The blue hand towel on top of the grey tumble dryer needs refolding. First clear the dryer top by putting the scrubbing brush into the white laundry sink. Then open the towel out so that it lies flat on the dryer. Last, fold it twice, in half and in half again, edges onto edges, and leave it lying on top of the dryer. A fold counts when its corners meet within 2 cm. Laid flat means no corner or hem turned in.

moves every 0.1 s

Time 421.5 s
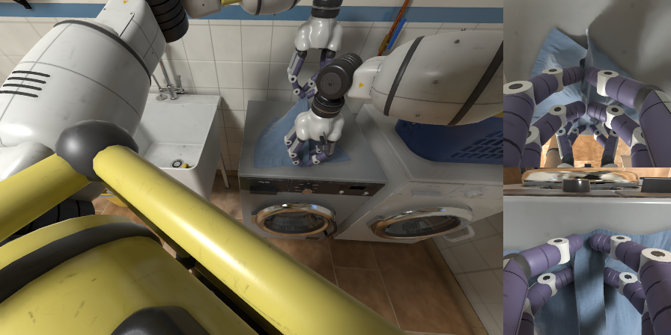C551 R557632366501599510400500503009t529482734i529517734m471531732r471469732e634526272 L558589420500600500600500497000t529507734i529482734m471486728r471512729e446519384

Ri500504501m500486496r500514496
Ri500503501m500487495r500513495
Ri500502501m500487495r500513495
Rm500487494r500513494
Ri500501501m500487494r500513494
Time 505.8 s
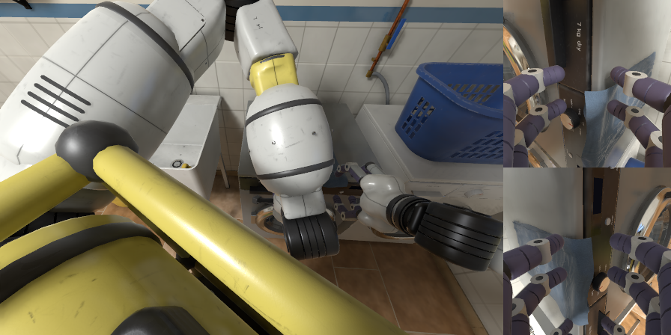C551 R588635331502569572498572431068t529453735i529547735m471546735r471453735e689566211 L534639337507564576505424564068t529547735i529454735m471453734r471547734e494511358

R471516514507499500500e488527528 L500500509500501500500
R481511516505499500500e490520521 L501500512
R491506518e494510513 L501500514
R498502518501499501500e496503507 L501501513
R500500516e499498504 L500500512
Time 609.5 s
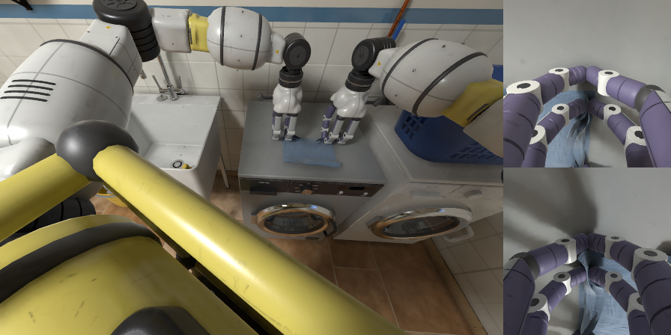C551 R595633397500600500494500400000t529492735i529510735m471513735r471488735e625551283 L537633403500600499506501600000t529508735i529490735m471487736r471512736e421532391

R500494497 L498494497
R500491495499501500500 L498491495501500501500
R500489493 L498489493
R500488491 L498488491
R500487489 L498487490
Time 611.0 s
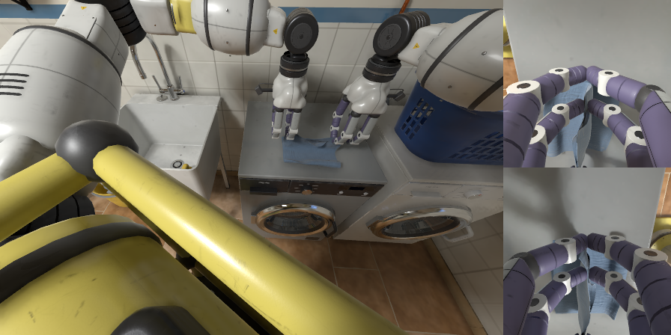C551 R595616377500600501493501400000t529492735i529510735m471513735r471488735e643540270 L533616385500600501506499600000t529508735i529490735m471487736r471512736e416522388

R499497495 L499497495
hold
hold
hold
hold
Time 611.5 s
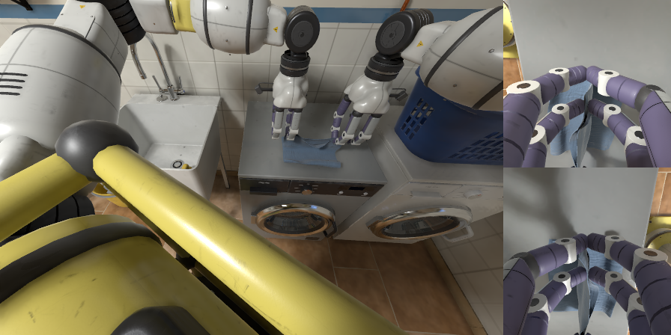C551 R594615376500600500493500400000t529492735i529510735m471513735r471488735e644540269 L533615384500600500506500600000t529508735i529490735m471487736r471512736e416521388

hold
hold
hold
hold
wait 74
R500495496 L500495497
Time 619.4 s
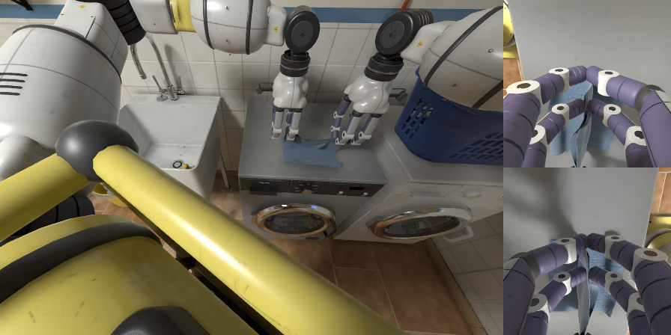C551 R594615376500600500493500400000t529492735i529510735m471513735r471488735e644540269 L533615384500600500506500600000t529508735i529490735m471487736r471512736e416521388

R500490492 L500490492
R500483486 L500484486
R500479482 L499480482
R499478481 L499478481
R499477480 L500478481
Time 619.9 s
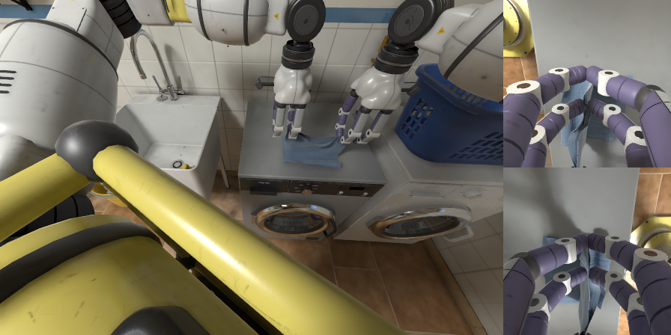C551 R594606369500600501493501400000t529492735i529510735m471513735r471488735e649535264 L533606376500600501506499600000t529508735i529490735m471487736r471512736e415517386

R499477480 L500478482
R500478482 L499480483499501501500
R500479483 L499480483
R499480484 L500480484e502487494
R499480484 L500480484
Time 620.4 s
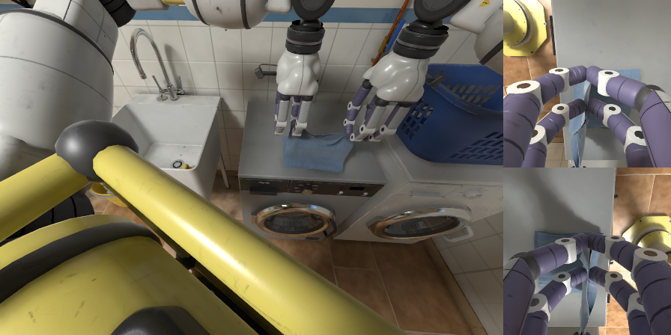C551 R594594359500600501493501400000t529492735i529510735m471513735r471488735e653529258 L533595367500600500507500600000t529508735i529490735m471487736r471512736e416510383

R499481485 L499482485
R499489486499499500500 L499490486
R500500487 L499500488
R501507490 L500506491
R500507492 L500506493
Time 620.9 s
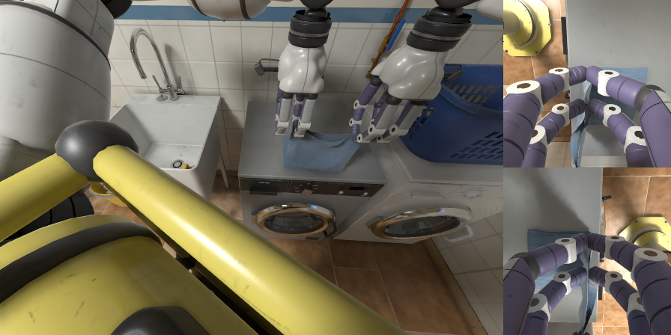C551 R593590352500600501494501400000t529492735i529510735m471513735r471488735e657527254 L532591360500600500507500600000t529508735i529490735m471487736r471512736e417507382

R499504495 L500503496
L500501499
L500500500
hold
hold
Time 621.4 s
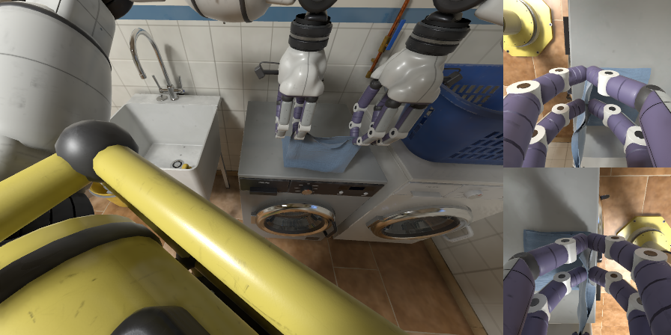C551 R593591350500600500494500400000t529492735i529510735m471513735r471488735e657527253 L532592359499600500507500600000t529508735i529490735m471487736r471512736e417507382

hold
hold
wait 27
R500502502 L500502502
R501505504 L500504505
R501509508499500500500 L500508509499500500500
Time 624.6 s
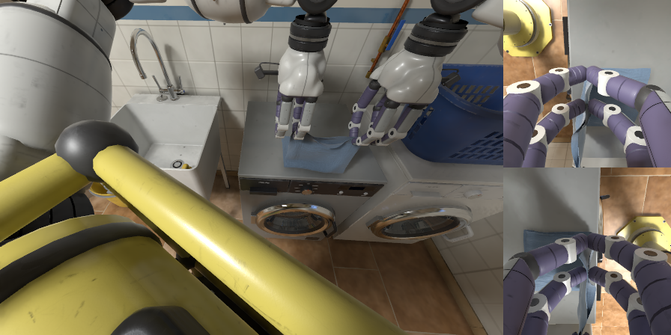C551 R593592351500600500494500400000t529492735i529510735m471513735r471488735e657528254 L532593360499600500507500600000t529508735i529490735m471487736r471512736e417508383

R501512512 L501511513
R500514515499501500500 L501515517499499500500
R501516517e491505511 L501517519498499499500
R501517518500500500500e491506511 L501517519498500499500
R501518518500500500500e491508511 L501517519498500499500
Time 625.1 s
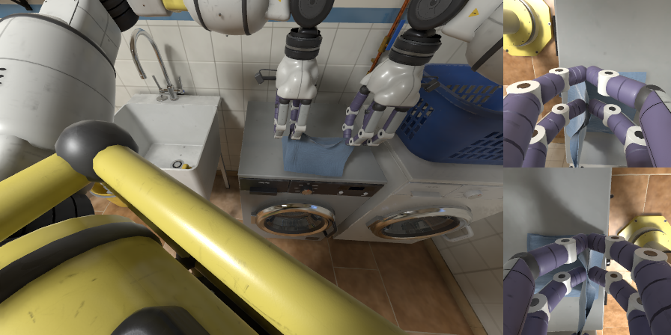C551 R594600359499600497494497400000t529492735i529510735m471513735r471488735e652532260 L533601368499600496506504600000t529508735i529490735m471487736r471512736e416515385

R501519518500500500500 L501517519498500500500
R501518518500500500500 L501518519498500500500
R501518519499500500500 L501518519498500500500
R501519518 L501518519498500499500e499511504
R501519518500500499500 L501518519498499499500e499509503
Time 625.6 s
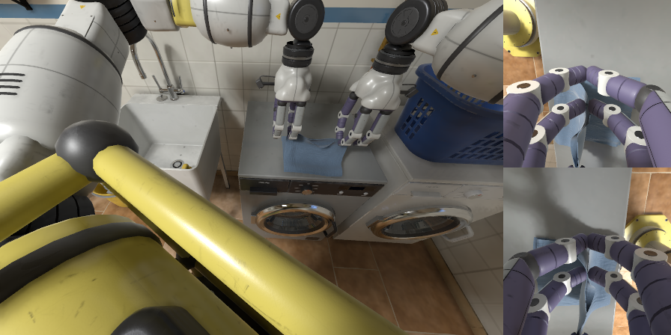C551 R594610369498600493494493400000t529492735i529510735m471513735r471488735e645538268 L534610378499600490507510599000t529508735i529490735m471487736r471512736e416522388

R501518518500500499500 L501518519498499500500
R501518519500500499500 L501519519498500500500
R501518518500500499500 L501518519498500499500
R501517517500500499500 L500517517498500499500
R501515516500500499500 L500515516499500500500
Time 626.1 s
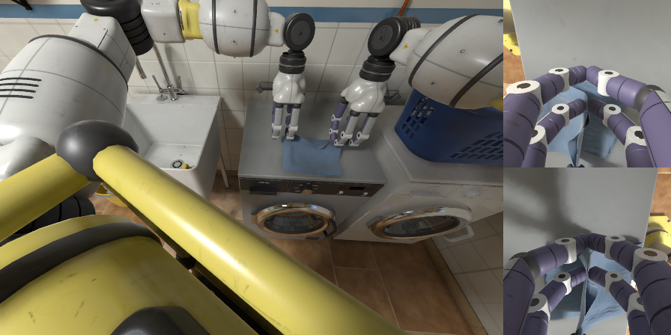C551 R595620378499600490494490401000t529492735i529510735m471513735r471488735e636543276 L534620388499599484506516599000t529508735i529490735m471487736r471512736e418529390

R501514514500500499500 L501514515499500500500
R501512512 L501512513
R500509511501500499500 L500510511500500499500
R500508510500500500500 L500508510499500500500
R500509510 L501508510
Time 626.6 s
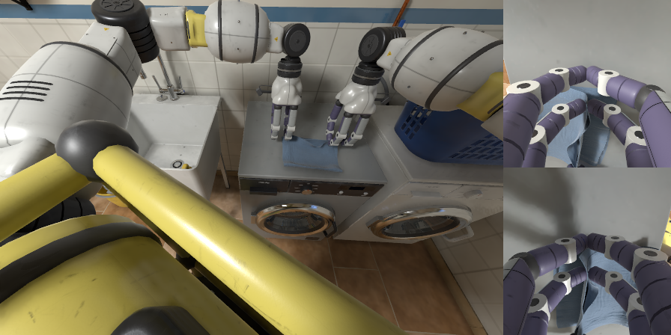C551 R595626385498599488494488401000t529492735i529510735m471513735r471488735e628547281 L534626395499598481507519598000t529508735i529490735m471487736r471512736e420534392

R501510510500500499500 L501509510500499500500
R500508509 L500509509
R500507509500500499500 L500508510499500499500
R500507508 L501507508
R501505506 L501505505
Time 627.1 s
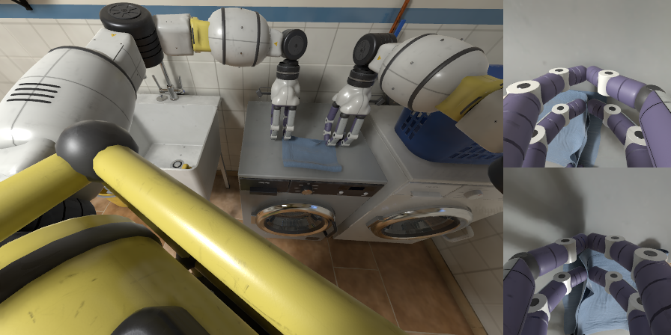C551 R596631389498599487494486401000t529492735i529510735m471513735r471488735e620551285 L535631400499598479506521598000t529508735i529490735m471487736r471512736e421537392

R500502502 L500501502
hold
L500500500
hold
hold
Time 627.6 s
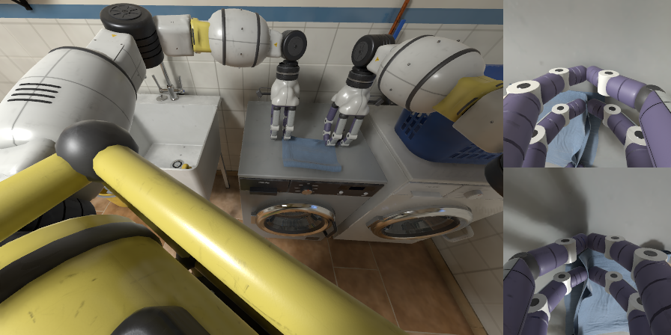C551 R596631390499599487494487401000t529492735i529510735m471513735r471488735e620551285 L535631401499598480506520598000t529508735i529490735m471487736r471512736e421537392

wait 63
Ri500463479m500462480r500539479 Lt500475487m500540479r500460478
Rt500514491i500475486m500474486r500526486 Lt500485491i500525486m500527486r500473485
Rt500494497i500500495m500497495r500502495 Lt500505497i500501495m500503495r500498495
Rt500481500i500517499m500514499r500485499 Lt500519500i500483499m500486499r500515499
Rt500482501i500520501m500517500r500481500 Li500481501m500482500r500518500
Rt500486502m500518502r500481502 Lt500515502m500481501r500519501
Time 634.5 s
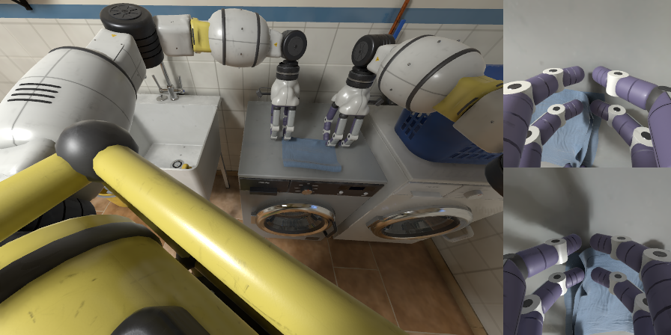C551 R596631390499599487494487401020t529476734i529522733m471523734r471478734e620551285 L535631401499598480506520598020t529524734i529478734m471478734r471522734e421537392

Rm500508501r500492501 Li500492501m500492501r500508501
Rm500501500 Lm500499500r500502500
Lr500499500
Rr500501500
Lr500499500
R500500501501500500500 L500501501
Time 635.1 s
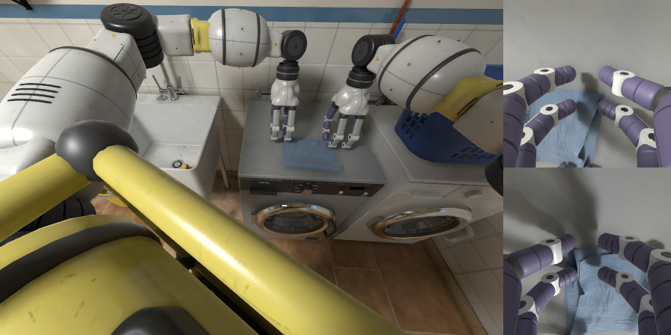C551 R596631390499599488494487401033t529471735i529529735m471530734r471470735e620551285 L535631401499598480506520598033t529529735i529471735m471470734r471530735e421537392

R500500502503500500500 L500501502501500501500
R501499503504500500500 L501501503503500501500
R501498503504500500500 L501500503505500500500
R501497505504500500500 L500499504505500500500
R500498506505500500500 L500499506505500499500
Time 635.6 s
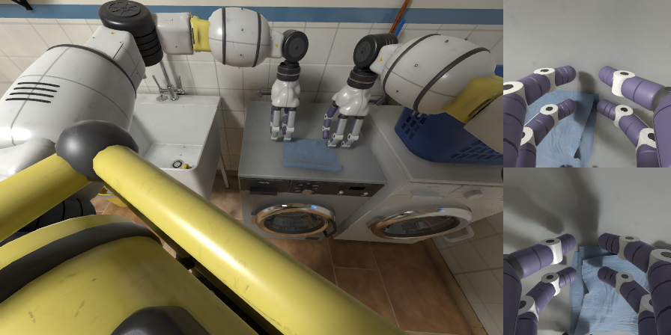C551 R596631393500600495494495400033t529471735i529529735m471530734r471470735e624550283 L535631403499599486506514599033t529529735i529471735m471470734r471530735e421536392

R501499508505500500500 L501499507505500499500
R502499507504500500500 L500500508505500500500
R502498509504500500500 L500500509504500500500
R502499509503500500500 L501500509504500500500
R502500509503500500500 L501499508505500500500e500492498
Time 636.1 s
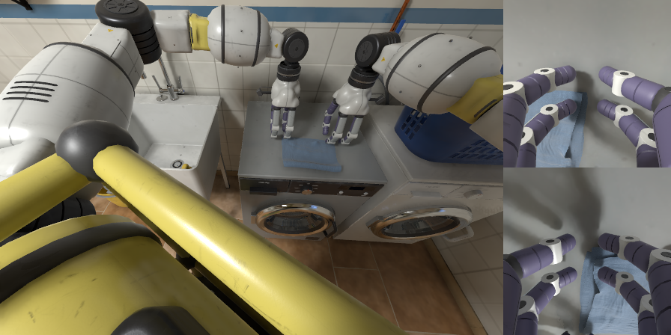C551 R597630398500600501494501400033t529471735i529529735m471530734r471470735e626549282 L535631408499600494506506600033t529529735i529471735m471470734r471530735e421534392

R502500508503500500500 L500499507505500500500
R502499507503500500500 L500498506504500499500
R501498506 L500498506503500499500
R501496505502500500500 L500496506
R501492504 L501491504
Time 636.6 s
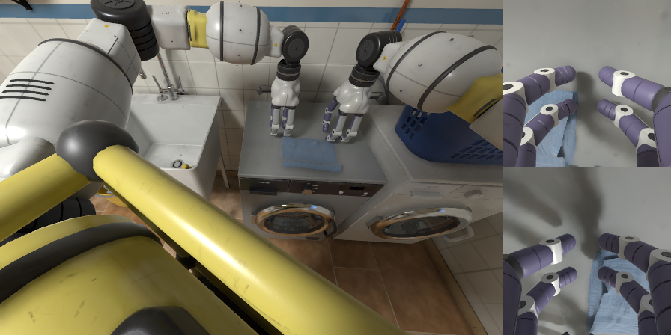C551 R598629401500600505494505400033t529471735i529529735m471530734r471470735e625549282 L535630411500600500506500600033t529529735i529471735m471470734r471530735e420532391

R501487502 L501486502
R499485501 L500484500
R499490500 L500490500
L500497500
hold
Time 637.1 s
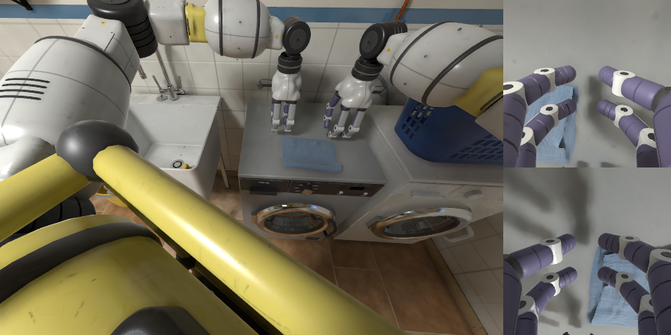C551 R598624402500600506494506400033t529471735i529529735m471530734r471470735e625546282 L536625412500600500506500600033t529529735i529471735m471470734r471530735e420530391

hold
R499500499499500500500 L503500495
R499502498 L507501489
R498504496499500500500 L512503481
R498505495498500500500 L516503476
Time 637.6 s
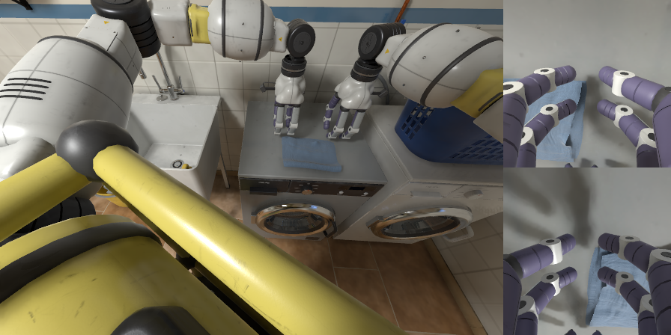C551 R597625400500600504494504400033t529471735i529529735m471530734r471470735e625547282 L539626406500600500506500600033t529529735i529471735m471470734r471530735e422529390

R498504495498500500500 L517503474
R497505495498500500500 L516504474e517495498
R497506495498500500500 L517504472
R497506495498500500500 L517503474
R498507496 L513507479
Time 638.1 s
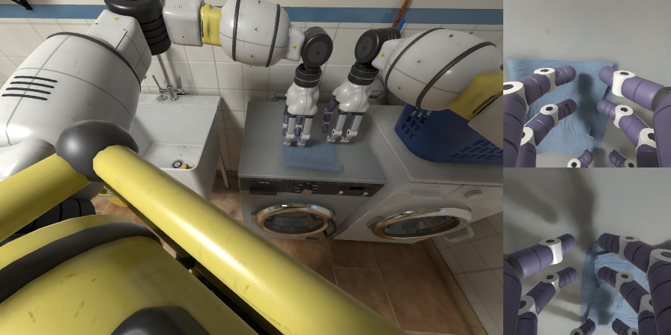C551 R596628398500600500494500400033t529471735i529529735m471530734r471470735e624548283 L548627391500600501506499600033t529529735i529471735m471470734r471530735e431527390

R499509497499500500500 L509510486
R500510499 L505510493
R500508500 L501509497
R500507500 L500508500
R500506500 L500508500
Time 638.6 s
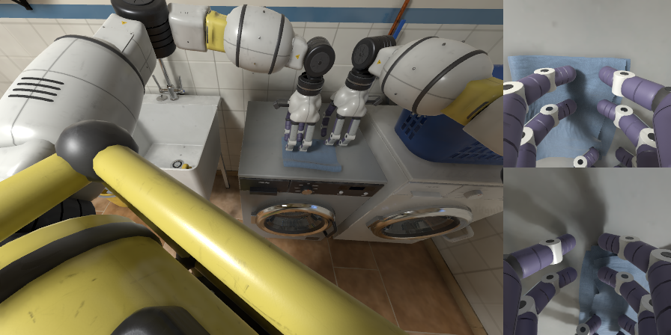C551 R595633397500600500494500400033t529471735i529529735m471530734r471470735e625550283 L550632389500600500506500600033t529529735i529471735m471470734r471530735e434529390

R500504500 L500505500500500500500
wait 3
R500501500
Rm500500501 L500501499
hold
hold
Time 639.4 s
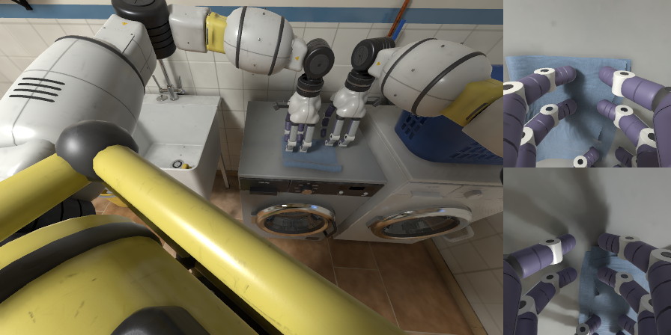C551 R595633397500600500494500400033t529471735i529529735m471529735r471470735e625551283 L550633389500600501506500600033t529529735i529471735m471470734r471530735e434530390

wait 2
L500502500
hold
R502501501
R504501502
R504501502
R504501502
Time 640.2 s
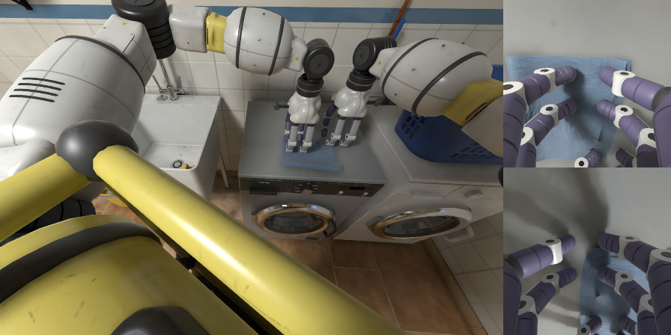C551 R597633397500600499494499400033t529471735i529529735m471529735r471470735e624551283 L550633389500600501506499600033t529529735i529471735m471470734r471529735e434530390

R504501502
R505501502m500501500
R505501501
R504501501
R502501501
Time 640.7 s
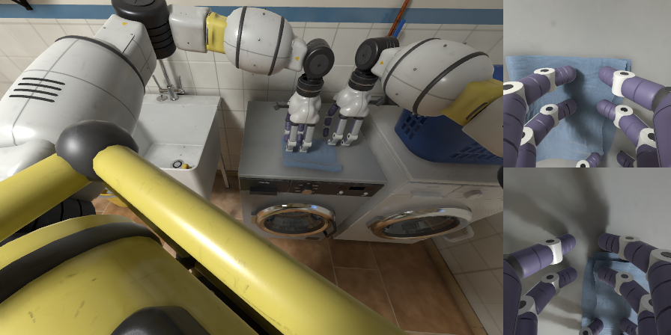C551 R599633398500600500493500400033t529471735i529529735m471530735r471470735e624551283 L550633389500600501506499600033t529529735i529471735m471470734r471529735e434530390

hold
Lr500499500
hold
Rm500499500
hold
R501501500
R502501501
R503500502
Rm500499499
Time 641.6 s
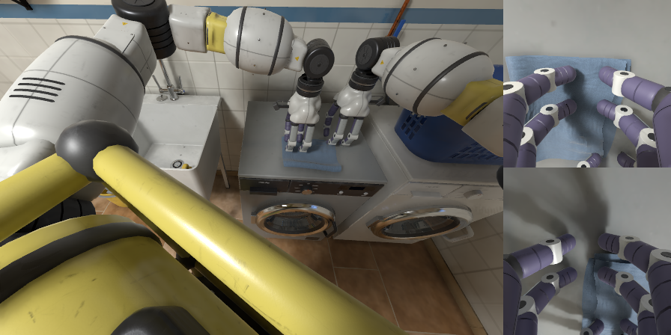C551 R600633398500600500494500400033t529471735i529529735m471530735r471470735e624551283 L550633389500600501506499600033t529529735i529471735m471470734r471529735e434530390

R501499501
R500496500 L500499499
R500492500 L500496499
R500493500m500501501 L500496500
Lr500501500
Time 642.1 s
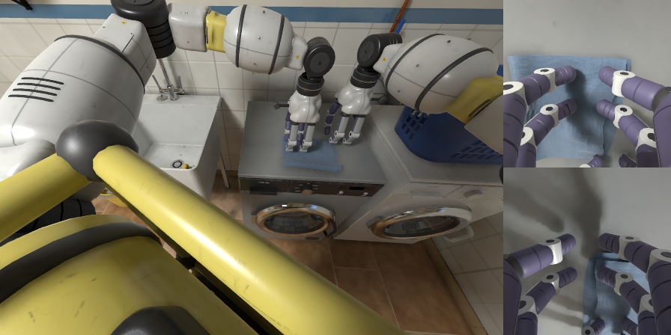C551 R600631399500600500494500400033t529471735i529529735m471529734r471470735e624550283 L550632388500600500506500600033t529529735i529471735m471470734r471529735e434530390

hold
hold
R500495500t500494500i500506500m500505500r500495500 L500495499t500506500i500494500m500495500r500506500
R500489500t500482500i500518500m500517500r500483500 L499489499t500518500i500482500m500483500r500518500
R500481499t500472500i500528500m500528500r500472500 L498481500t500527500i500472500m500473500r500527500
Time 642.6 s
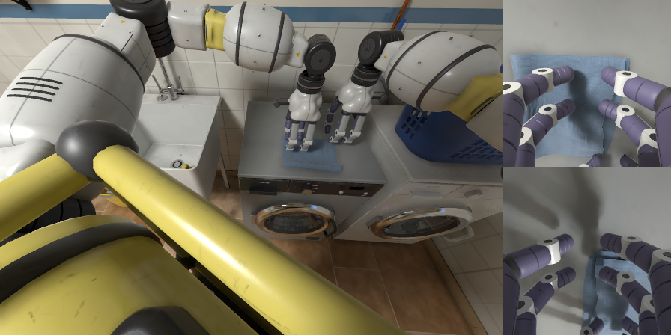C551 R600628398500600500494500400045t529464735i529535735m471535735r471465735e624549283 L550630388500600500506500600046t529536735i529465735m471465735r471535735e433529390

R500475496m500523500r500477500 L495475499m500477500
R502472492 L488471497500501500500
R503472488 L481471494499502500500r500505500e481483496
R504472484i500501500 L475472494499502501500t500501500i500499500e475484496
R504474481 L471473493499502501500
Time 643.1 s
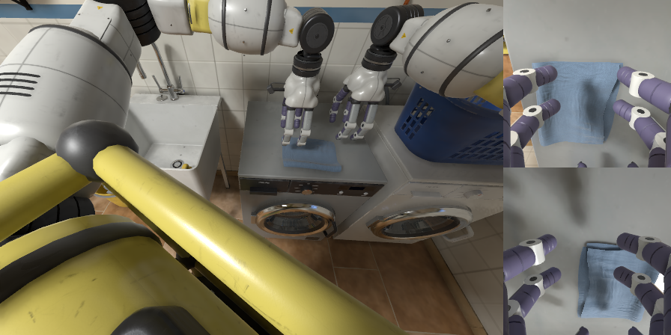C551 R601614393501600501494501400090t529442735i529558735m471557735r471443735e629541279 L542615386500600500508500600089t529557735i529442735m471443734r471557735e424521388

R505475480 L469473492499503501500
R505475479 L468473492499503501500
R504474479 L469473492499502501500
R505474480 L469474492499502502500
R504477482 L472476492499502502500
